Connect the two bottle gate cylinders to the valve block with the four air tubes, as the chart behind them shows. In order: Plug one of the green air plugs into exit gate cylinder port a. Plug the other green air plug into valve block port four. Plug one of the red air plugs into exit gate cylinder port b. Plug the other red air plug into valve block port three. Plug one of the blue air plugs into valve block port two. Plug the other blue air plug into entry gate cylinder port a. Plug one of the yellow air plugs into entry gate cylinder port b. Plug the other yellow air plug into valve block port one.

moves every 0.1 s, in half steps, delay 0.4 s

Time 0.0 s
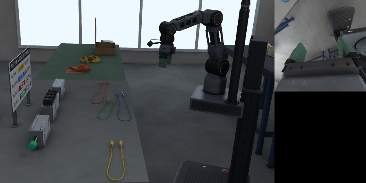C518 R541603684499600500533501594094e609542732

hold
B501500502
B505500509
B510500518
B514500528
B519501537
R501500498 B523501545
B528501552
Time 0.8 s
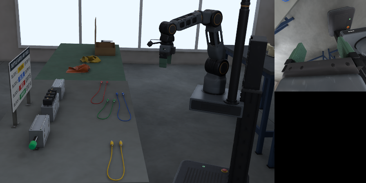C518 R540603683499600500532501595094e609542732

B531502557
R500500500 B534502565
B537502570
B540503573
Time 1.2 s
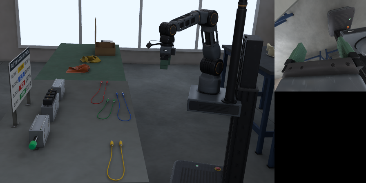C518 R540603673499600499521501598094e603542731

B542503578
R501500498 B543503580
B544503582
B545504584
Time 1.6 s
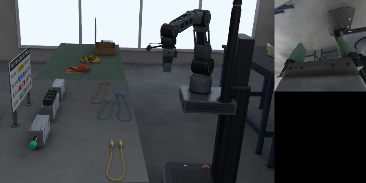C518 R541603656499600499498501600094e588542725

B545504584
B544504581
B542503577
B541503574
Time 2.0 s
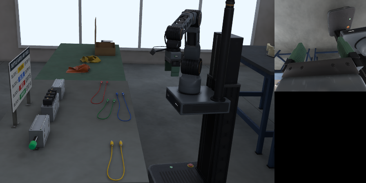C518 R546603639500600499477501597094e579543719

B539503571
B536503567
B532502560
B529502553
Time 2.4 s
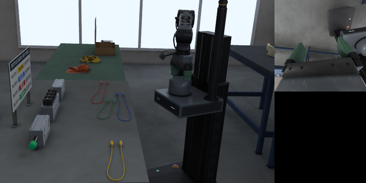C518 R556603621500600499452501588094e566543705

B526502546
B522502539
R499500502 B517501530
B512501522
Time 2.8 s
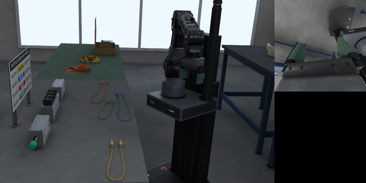C518 R565603611500600499438501578094e561543697

B507501514
R498500499
hold
hold
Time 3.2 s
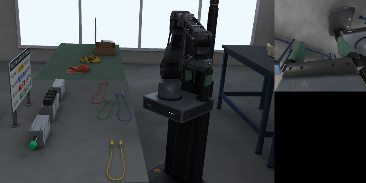C518 R571603606500600499430501571094e558542689

hold
R486506515500506500460 B500500500
R468514532499516502460
R446522551499530502460
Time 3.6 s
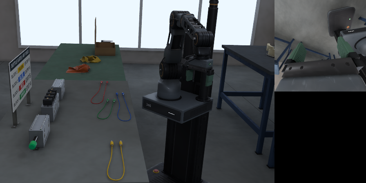C518 R572603605500600499429501570094e557543688

R430530564498542503500
R418536576498548503460
R413538584498552506460
R412540586498554506464
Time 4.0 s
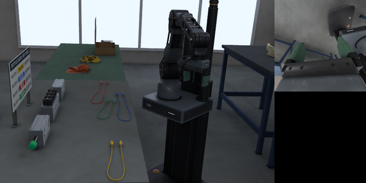C518 R568605609499600499435501576090e556541691

R412540586500556504500
R410540585501556506500
R410540585501554506500
R412540586501554506500
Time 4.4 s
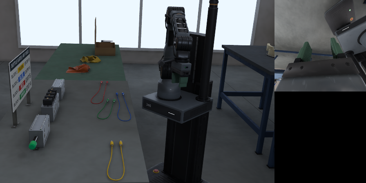C518 R550613626496600498466501594054e553539706

R411538588501556506500
R409538586503556507500
R410540585503554507500
R412540586503554507500
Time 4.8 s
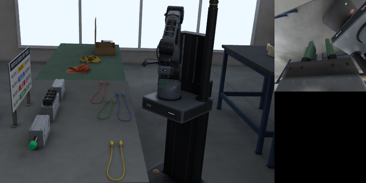C518 R532622644493600500506501600031e554539719

R411540588504556505500
R411540588504556505500
R410540585504554505500
R412540586505554503500
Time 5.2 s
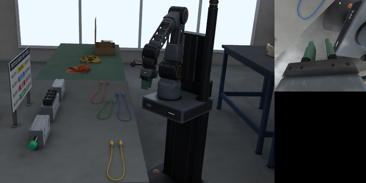C518 R513631663490599504545501589031e558539722

R409540586507554504500
R409540586507556504500
R409540586507556504500
R412542586506554502500
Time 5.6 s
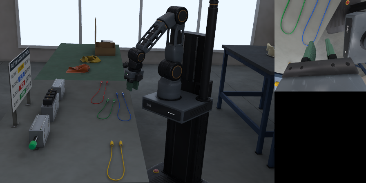C518 R494639682491599510577500564031e556539715

R414546583506552502500
R425550573506546502500
R439550558506538502500
R458544540503524502500
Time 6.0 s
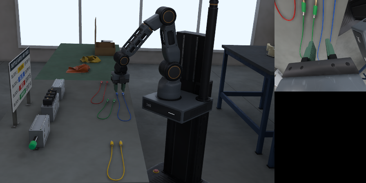C518 R476648701495598517596500527031e539540708

R474534522502510501500
R486522510
R491512503
R496506502
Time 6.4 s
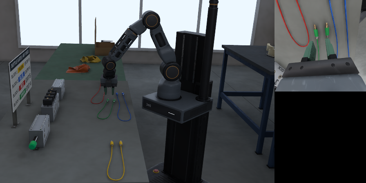C518 R462658715501598520600499496031e519546709

hold
hold
R498500499500502500500
hold
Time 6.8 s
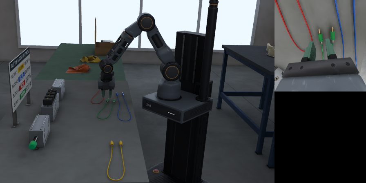C518 R459663717502598521600500494031e513549710

hold
hold
R502514501
R503526502
R503534502500502500500
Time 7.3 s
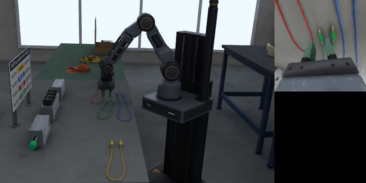C518 R459663717502598521600500493031e513549710

R502534501
R502526501
R500516500
hold
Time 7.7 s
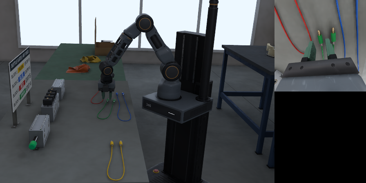C518 R459667718502598521600500493031e510551710

R500502500
R500500500500500500469
hold
hold
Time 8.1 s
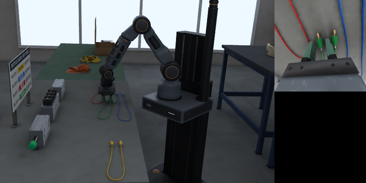C518 R460671718502598521600500492031e507553710

hold
hold
hold
hold
hold
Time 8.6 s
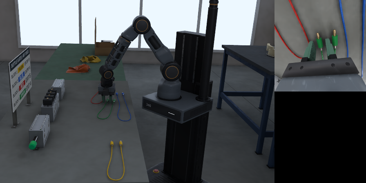C518 R460671718502598521600500492029e507553710

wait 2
R500480500500498500500
R500460500500494500500
R493444500500478500500
R482440503500460500500
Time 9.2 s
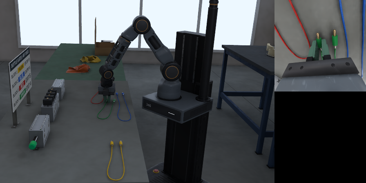C518 R460671718502598521600500492013e507553710

R466444504500446500500
R452454507500440500500
R440468509498436499500
R432482509498436499500
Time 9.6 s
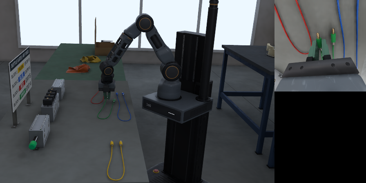C518 R459664718500598521600500500013e512550710

R428494508499436502500
R427500510499436502500
R430502510500436500500
R430502510500436500500
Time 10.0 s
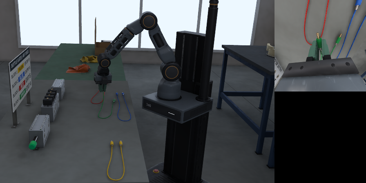C518 R450654719492598519591500541013e516548711

R429504507499436502500
R429508507499436502500
R430512505499436502500
R431516503500438500500
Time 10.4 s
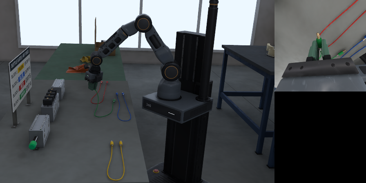C518 R434653721484598513562500578013e508552713

R434520503500448500500
R438524501499462502500
R451522499499480502500
R465516499
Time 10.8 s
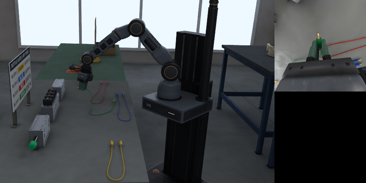C518 R417655723480598503515500599013e497562716

R479510499
R488506500
hold
R497502501
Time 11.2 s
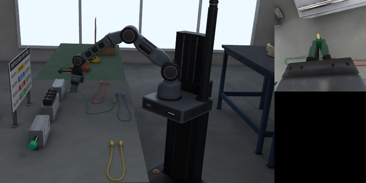C518 R406660723480598498492501600013e490570717

hold
hold
hold
hold
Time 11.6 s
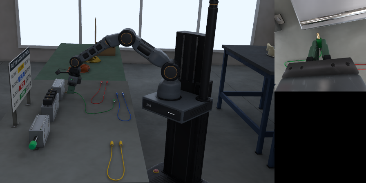C518 R403661723479598498491501600013e488573718

hold
R493500507
R487500513
R482502513
R481500507502500501500
R483500504
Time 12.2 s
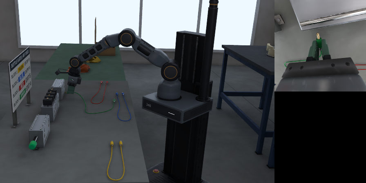C518 R403661723479598498492501600013e488573718

R484500499
R482500498
R479500499
R476500497
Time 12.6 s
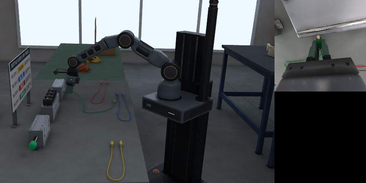C518 R400661726479598498492500600013e486576719

R473502497
R471502498
R469502497
hold
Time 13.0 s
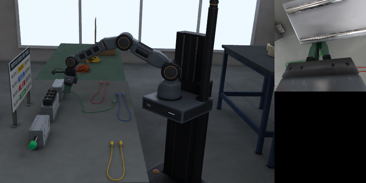C518 R396661726480598498492500600013e484580719

hold
R481500497
R489500498
R496500500
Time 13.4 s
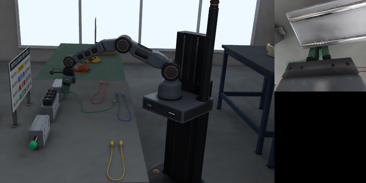C518 R395661726482598498492500600013e482584718

R503500499
hold
hold
hold
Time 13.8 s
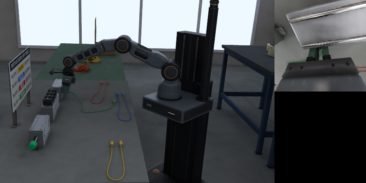C518 R395662726481598499492500600013e482582718

R489498498
R478498498
R469500497
R463500495
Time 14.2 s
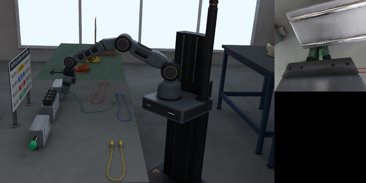C518 R395662726480598499492500600013e483581718

R460500496
R464500496
R473500497
R484500499
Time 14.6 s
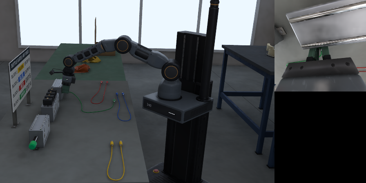C518 R395661726483598498492500600013e481584719

R493500500
R500500500
R501500498
hold
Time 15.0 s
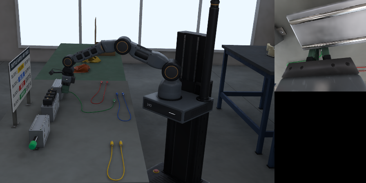C518 R394661726483599498492500600013e481585718

R501498498
hold
R501498498499500502517
hold
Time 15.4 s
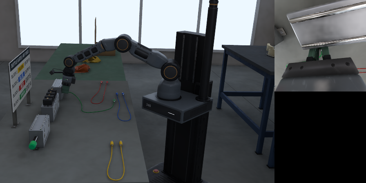C518 R394662726480598499492500600013e483582718

hold
hold
hold
hold
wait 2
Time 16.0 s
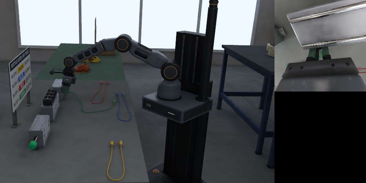C518 R394662726480598498492500600017e483581718

R511482502
R525464502500502500500
R549450501500516500500
R572452499501532498500
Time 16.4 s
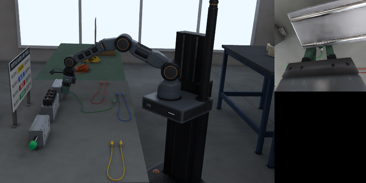C518 R395661725479598498492500600030e483581718

R589464495501550498500
R595482492500562500500
R599498490500568500500
R599506490501570498500
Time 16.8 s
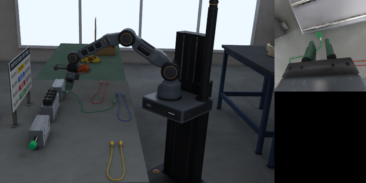C518 R402654726479598500500500600030e488573718

R600508488501570498500
R600508488501570498500
R600508488501570498500
R600510488501570498500
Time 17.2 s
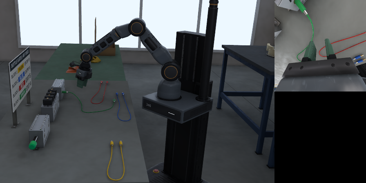C518 R422651724481598509544500590030e501557715

R600514488500568500500
R599518487500568500500
R586526489501562498500
R570532490501550498500
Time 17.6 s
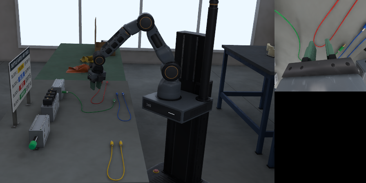C518 R444652721488598517582500557030e513549712

R549534494500532500500
R531530496500516500500
R517522496
R507512497
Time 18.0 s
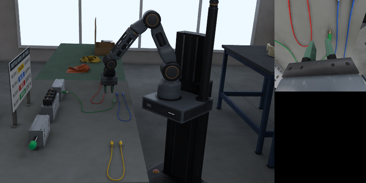C518 R463657718497598521599500514030e521545711

R503504499
R502502501
hold
hold
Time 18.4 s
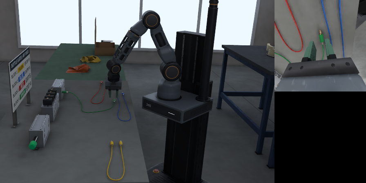C518 R469663717499598521600500503030e520546710

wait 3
R501506498500500500494
R503512499
R504518500
R502520501
R500524500
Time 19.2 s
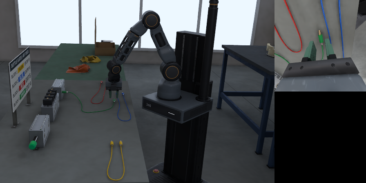C518 R469663717499598521600500503030e519546710

R500524500
R500520500
R500514500
hold
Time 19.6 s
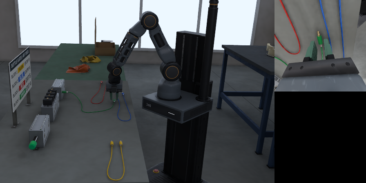C518 R470667717499598521600500503024e516548710

R500502500
R500500500498500499476
hold
hold
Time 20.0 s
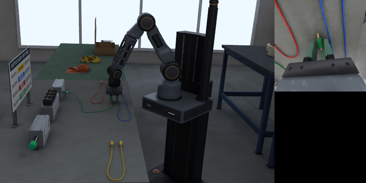C518 R470671717499598521600500503024e513549709

hold
hold
hold
hold
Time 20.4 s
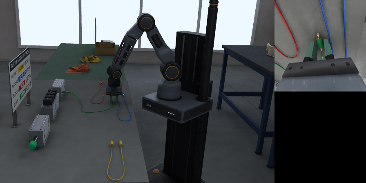C518 R470671717500598520600500503019e513549710

hold
R500478500
R498456499500494500500
R487434491500476500500
R471426482500456500500
R446438465500440500500
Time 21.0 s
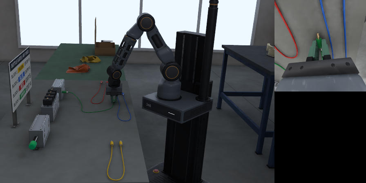C518 R470671717500598520600500503013e513549710

R428458454500434500500
R414482445500432500500
R412496441500432500500
R410502440500430500500
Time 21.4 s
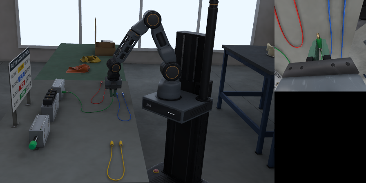C518 R467659715496598520598500520013e523544710

R410502440497430501500
R411504443497430501500
R411506443499430502500
R410512444499432502500
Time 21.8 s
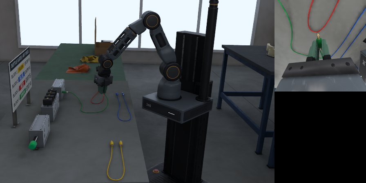C518 R450653705487598516577499564013e518547706

R409516449499434502500
R415524458499444502500
R423528468500460500500
R442526479500478500500
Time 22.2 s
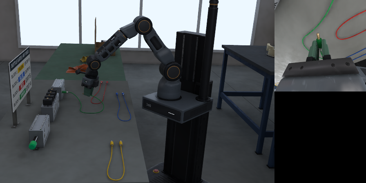C518 R431654692481598507535500594013e507554702

R460522489
R479514496
R488506500
R494502501
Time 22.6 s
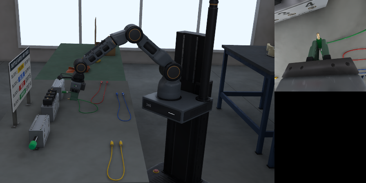C518 R413658683480598500495499600013e494566699

R496502500
hold
hold
hold
